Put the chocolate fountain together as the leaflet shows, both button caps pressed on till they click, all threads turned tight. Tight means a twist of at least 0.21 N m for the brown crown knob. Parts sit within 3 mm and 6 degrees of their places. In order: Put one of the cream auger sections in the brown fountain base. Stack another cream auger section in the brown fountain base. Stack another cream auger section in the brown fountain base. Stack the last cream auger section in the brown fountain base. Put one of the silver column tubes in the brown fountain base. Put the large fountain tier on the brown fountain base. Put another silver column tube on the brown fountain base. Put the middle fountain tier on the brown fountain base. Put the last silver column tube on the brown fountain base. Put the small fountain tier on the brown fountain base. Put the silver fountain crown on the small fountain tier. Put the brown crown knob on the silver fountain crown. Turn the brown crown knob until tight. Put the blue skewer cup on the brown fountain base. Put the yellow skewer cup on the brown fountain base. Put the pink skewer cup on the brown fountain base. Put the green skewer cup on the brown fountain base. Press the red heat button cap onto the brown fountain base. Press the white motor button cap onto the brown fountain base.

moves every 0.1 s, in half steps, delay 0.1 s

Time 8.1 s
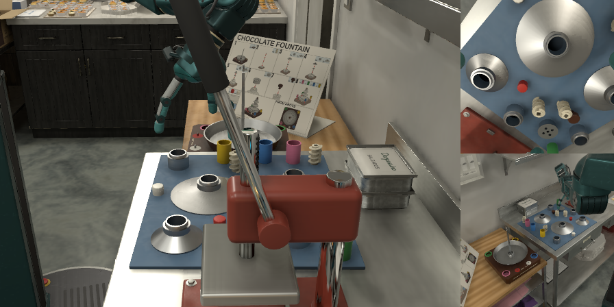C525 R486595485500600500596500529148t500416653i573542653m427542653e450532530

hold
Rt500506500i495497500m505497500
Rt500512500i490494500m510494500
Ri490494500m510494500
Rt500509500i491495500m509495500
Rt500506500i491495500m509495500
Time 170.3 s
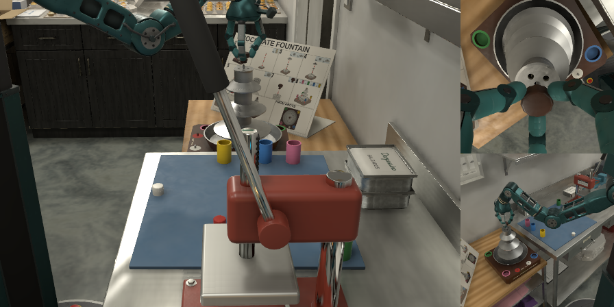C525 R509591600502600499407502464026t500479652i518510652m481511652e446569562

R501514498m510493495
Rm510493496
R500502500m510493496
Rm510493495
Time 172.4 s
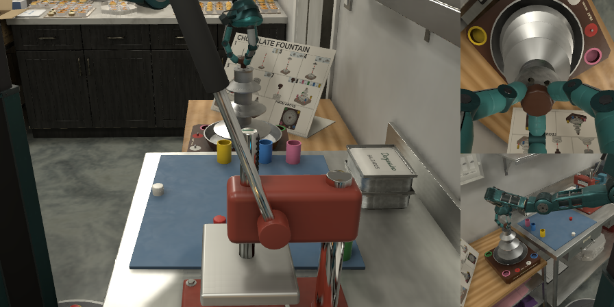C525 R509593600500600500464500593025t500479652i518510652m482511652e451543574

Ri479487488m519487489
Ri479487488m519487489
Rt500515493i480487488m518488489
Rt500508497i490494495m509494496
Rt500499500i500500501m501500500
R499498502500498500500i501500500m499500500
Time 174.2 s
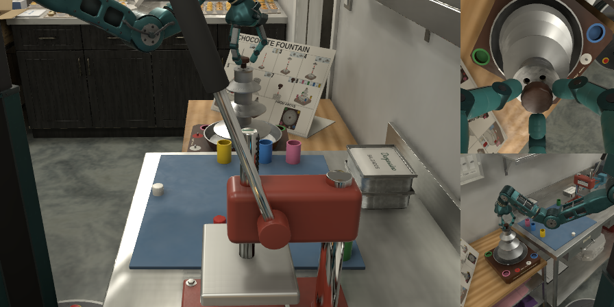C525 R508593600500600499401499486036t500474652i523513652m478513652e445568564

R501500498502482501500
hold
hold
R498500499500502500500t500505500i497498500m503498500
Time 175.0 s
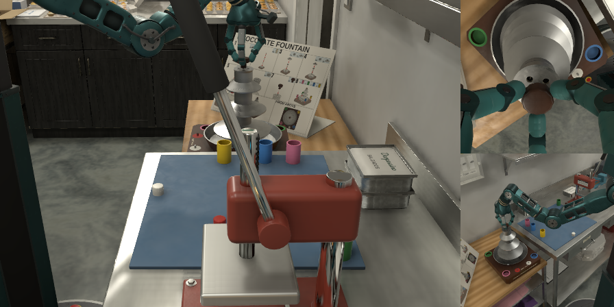C525 R509593600500600500407500464029t500478653i520512652m480511652e446570562

R499500502499588502500i501500500
R499500502499608502500t500508497i493496497m507496497
R499500502498612499500t500515494i485491492m514492491
R500500500498614499500t500520491i478487487m519489487
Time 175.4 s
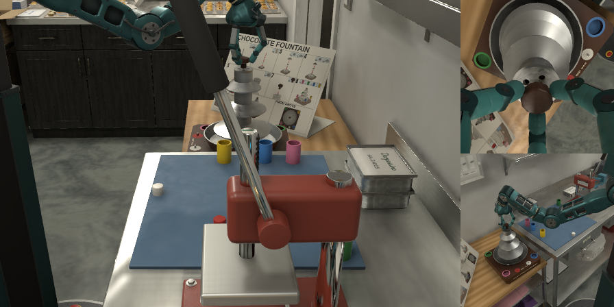C525 R509593600499600501403499524027t500478652i519511652m482510653e446563568

R500500500498610499500
R498498499497594500500t500518492i480488488m518489489
R498498499499576502500i480488488
R499498502500566500500
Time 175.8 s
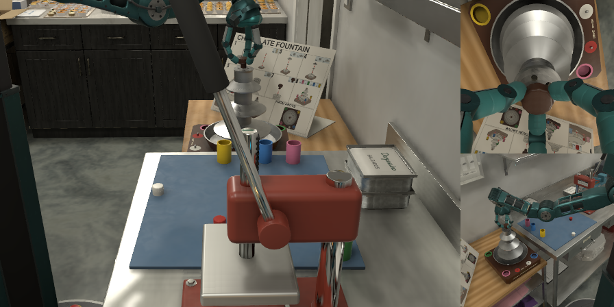C525 R509593600500600500438500579025t500479652i518511652m483510651e449552573

R497498500500550500500t500515494i483489491m515491492
R497498500500526500500t500513494i485490492m512492493
Rt500514494i485490492
R497498500t500515494i483489491m515491492
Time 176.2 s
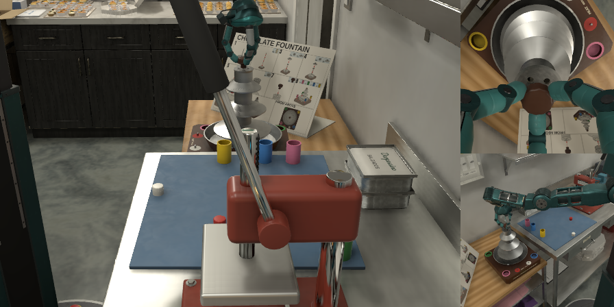C525 R509593600500600500469500595025t500479652i519511652m483510651e453537575

Rt500517492i481488489m517490490
Rt500518492i480487489m518489489
Rt500509496i490493495m509494495
Rt500499500i500500501m500500501
R497500500500496500500i501500500m499501500
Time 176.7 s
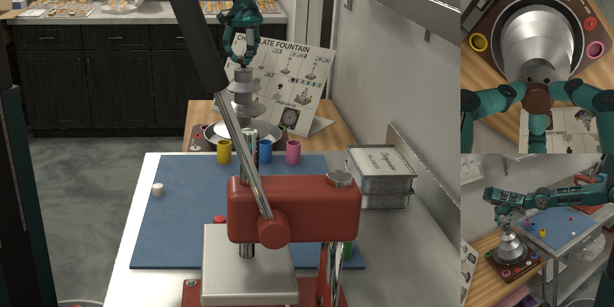C525 R509593600500600499470500595025t500479652i519511652m483510651e453537575

Rt500498500i501501500m499501500
R498500499502482501500i502501499m499501499
R500500500502458501500t500498500i503501500m498501500
R500502500500440500500t500498500i502501500
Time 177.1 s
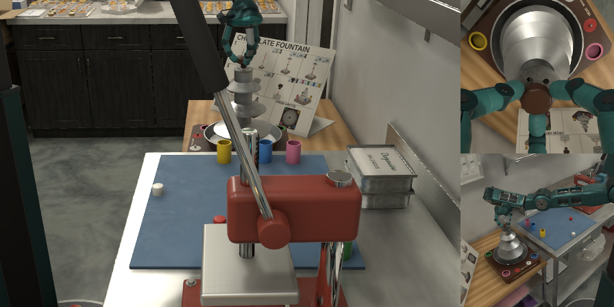C525 R509593600499600500464500593030t500476653i520512652m480511652e452540575

R499500502501428498500m498501500
R500500500501410498500m498501500
R500500497500394500500i501501500
R500500497500388500500
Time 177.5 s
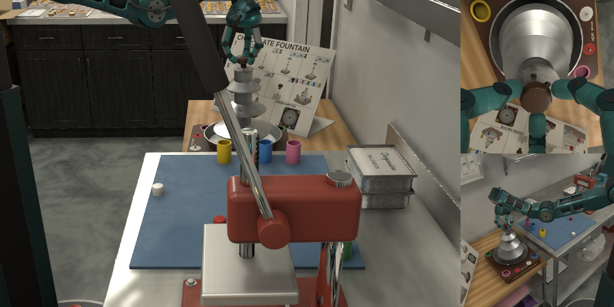C525 R509593600500600500417500556034t500474653i522513652m478513652e446561570

R500500497500388500500
R500500497500388500500
R501500498501400498500
R501500498501442498500
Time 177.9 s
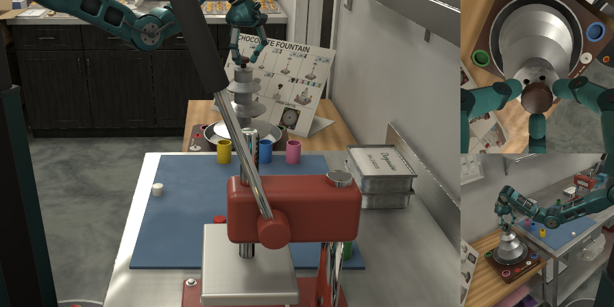C525 R508593600499600499401499488035t500474653i523513652m478513652e445568564

R501500498502480501500
Rm499500501
hold
Rt500504500i497499500m503498500
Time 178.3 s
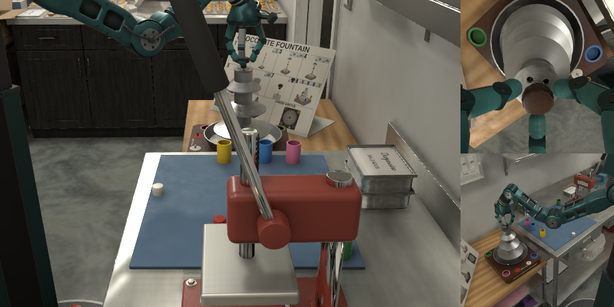C525 R509593600500600500407500462035t500474653i523513652m478513652e446569561

R498500499500502500500t500505500i497498501m505497500
Rt500505500
R500500500500502500500t500505500i496498500m505497500
R500500500500516500500t500500499i495497500m501500500
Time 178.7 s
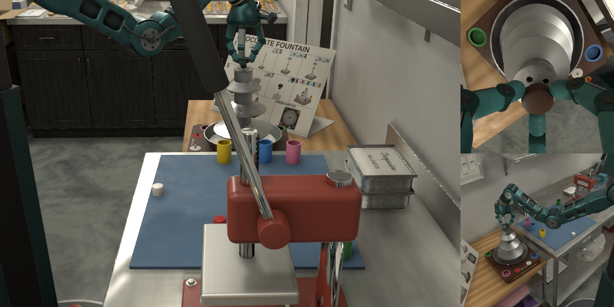C525 R509593600500600500407500463029t500478653i520512653m481511653e446569561

R500500500500556500500t500503498i496498498m504498498
R497500500500592500500t500510496i488493494m512493494
R499500502498610499500t500517493i482489489m520489489
R499500502497614500500t500519491i479488487m523487486
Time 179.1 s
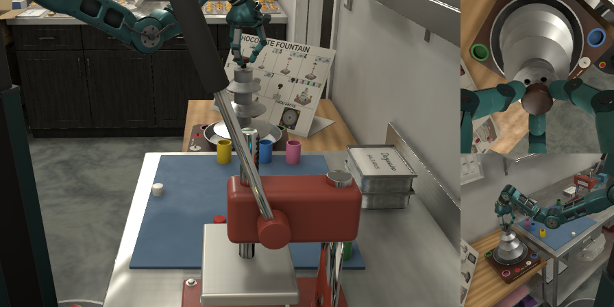C525 R509593600499600501400499498027t500478652i519511653m481511653e445568565

R499500502497614500500m522487487
R499498502498608499500i479488488
R499498502498590499500t500517492
R499498502500574500500
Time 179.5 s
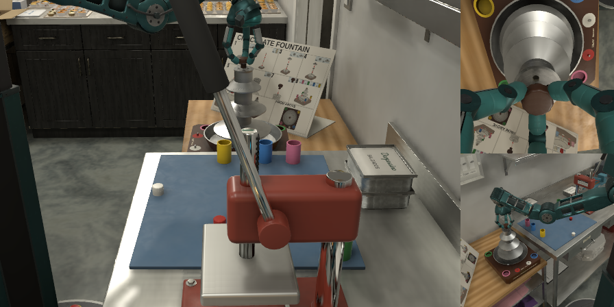C525 R509593600500600500435500576025t500479652i518510652m483510652e449551573

R499498502500566500500
R499498502499546502500
R499498502499520502500
hold
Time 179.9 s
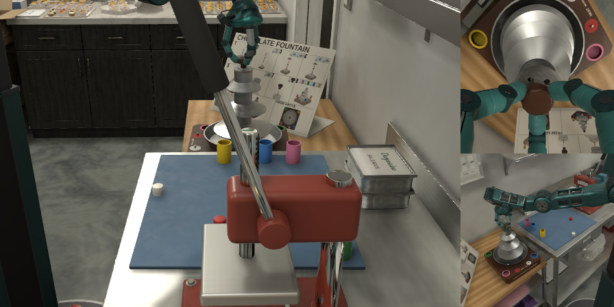C525 R509593600500600500467500595025t500479652i518510652m483510652e452539575

hold
Rt500512495i486492493m514491493
Rt500503499i497498499m504498499
R497498500500498500500t500499500i501500500m499500500
R499500502500492500500t500499500i501501500m499501500
R499500502502470501500t500499499i501501499m499501499
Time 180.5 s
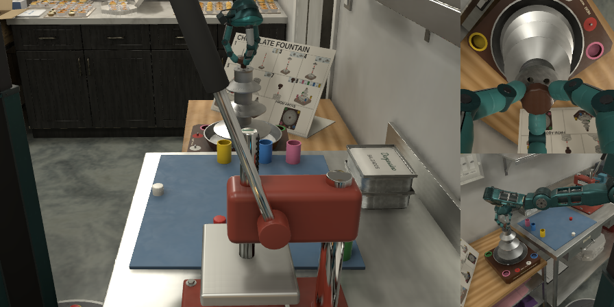C525 R509593600500600500469500595027t500478653i519511653m481511653e452538575

R500500500502448501500t500498499i502501499m498501499
R498502499500434500500t500497499i503502500m497502500
R498500499500420500500i502501500
R498502499500402500500t500499500
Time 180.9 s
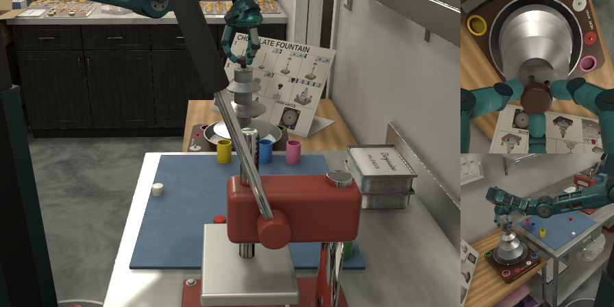C525 R509593600499600500435499576033t500474652i522512652m479512652e448555572

R500500497501390498500i501501500
R500500497501388498500m499501500
R500500497500388500500
R501500498500388500500
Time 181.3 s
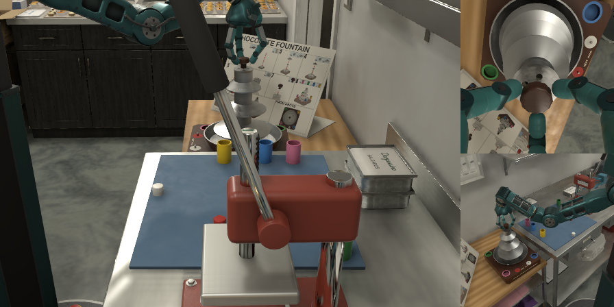C525 R508593600500600500400500508035t500474652i523513652m478513652e445567565

R501500498501420498500
R501500498501464498500
R501500498502492501500
R500498500
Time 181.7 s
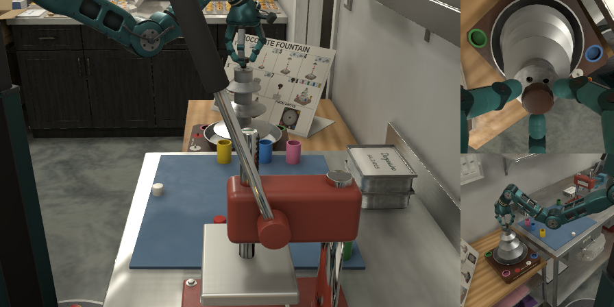C525 R509593600500600500407500463036t500474652i523513652m477513652e446570562

hold
Rm501500500
Rt500504500i496498500m504498500
R500500500500502500500
Rm504498500
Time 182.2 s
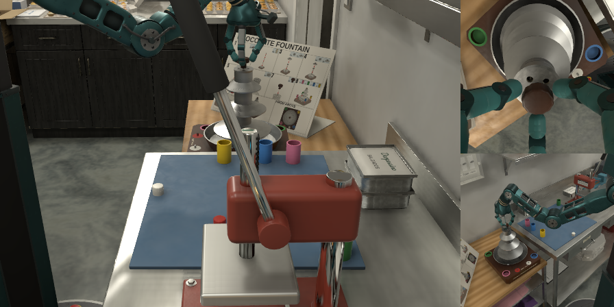C525 R509593600500600500407500463035t500475652i523513652m478513652e446570561

R500500500500504500500t500504500i496498500m504498500
R500500500500534500500i501500500m504498500
R500500500499576502500t500501500i498499499m503498499
R499502502499604502500t500507497i489494495m511494494
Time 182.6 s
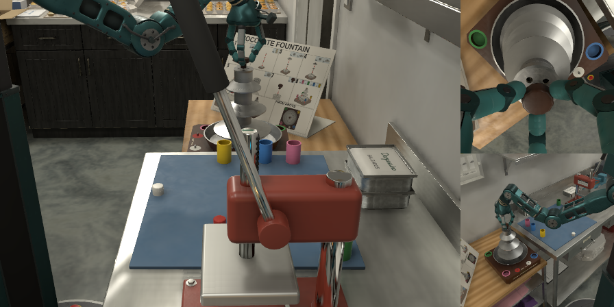C525 R509593600500600500404500472028t500478653i520511653m481511653e446569562

R497502500498612499500t500513493i481489490m518490489
R498500499498614499500t500517492i478488488m520488488
R498500499497612500500
R498498499497600500500i480488489
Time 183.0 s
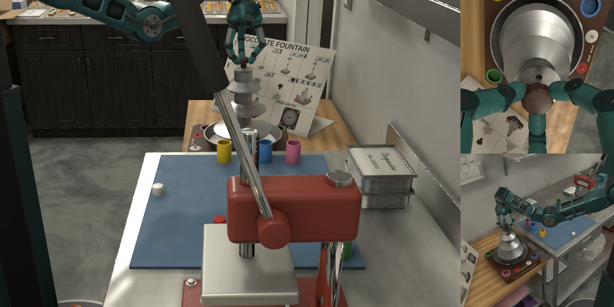C525 R509593600500600501412499547025t500479652i519511652m483510652e446561569

R498498499498580499500
R499498502500568500500
R497498500500556500500
R497498500500534500500
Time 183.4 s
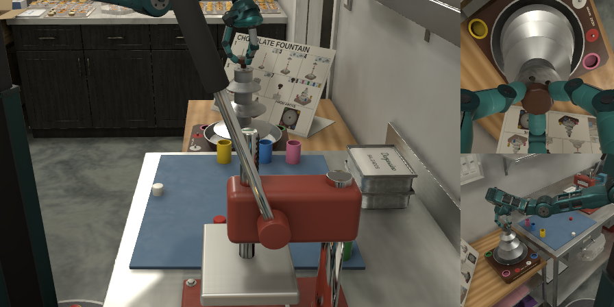C525 R509593600500600500456500590025t500479652i518511652m483510652e451545574

hold
R497498500
hold
hold
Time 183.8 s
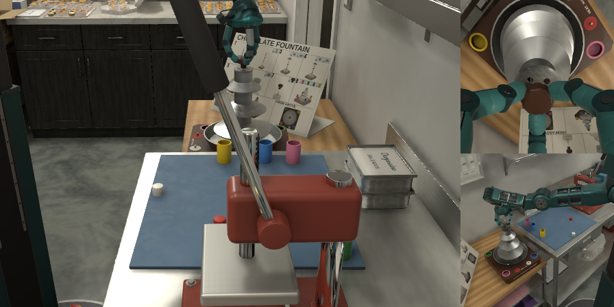C525 R509593600500600500470500595025t500479652i518511652m483510652e453538575

Rt500511495i487492493m513493493
R497498500500498500500t500502499i497498499m503498499
R497500500500496500500t500499500i501500500m499500500
R497500500502492501500t500499500i501501500m499501500
R499500502502470501500t500498500i502501500m499501500
R500500500500446500500t500498500i502501500m498501500
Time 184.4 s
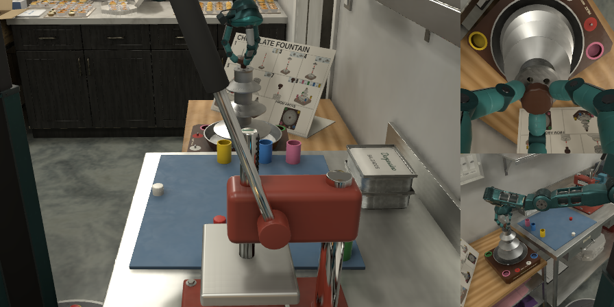C525 R509593600500600500467500594029t500477652i520511652m481511652e452539575

R498500499500434500500
R498500499500420500500
R500500500500402500500i501501500m498501500
R498502499501390498500t500499500m498501500
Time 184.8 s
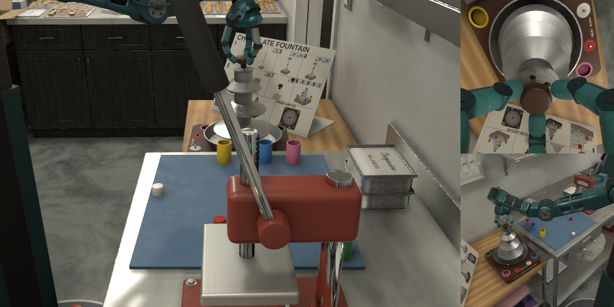C525 R509593600499600500429499570032t500475652i521512652m480512652e448555572

R500500497501388498500m498501500
R500500497500388500500
R501500498500388500500
R501500498501420498500i501500500
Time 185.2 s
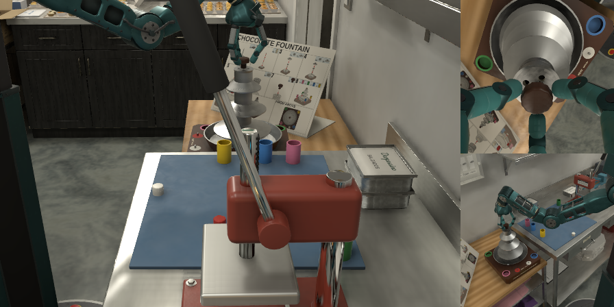C525 R508593600500600500400500498035t500474652i522513652m478513652e445567565

R501500498501464498500
R501500498502492501500
hold
hold
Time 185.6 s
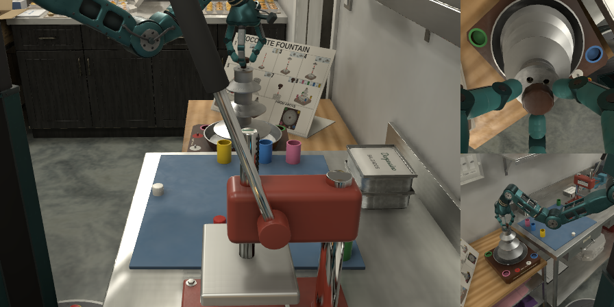C525 R509593600500600500407500463036t500474652i523513652m477513652e446570561

Rt500501500m501500500
R498500499500502500500t500505500i496498500m504498500
hold
R499500502500510500500t500505500m504498500
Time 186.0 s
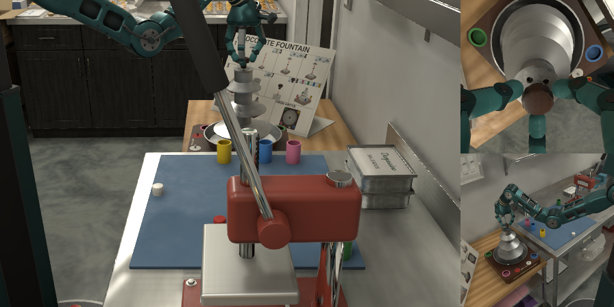C525 R509593600500600500407500463032t500476652i522512652m479512652e446570561

R499500502499546502500t500499500i496498500m504498500
R499500502499586502500t500499500i501500500m504498500
R500500500498608499500t500505498i496498498m504498498
R500500500498614499500t500513495i489493494m511494494
